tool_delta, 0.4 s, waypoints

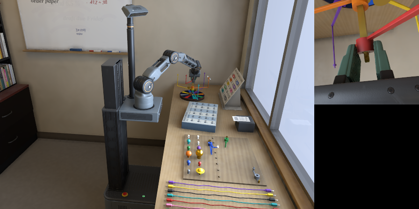R 339 705 2222, -1 77 63, -100 0 -1, 24. Base. Camera 896, 0 40 92, 100 -1 0

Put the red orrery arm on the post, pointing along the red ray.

R529500535500500500476 B500500500
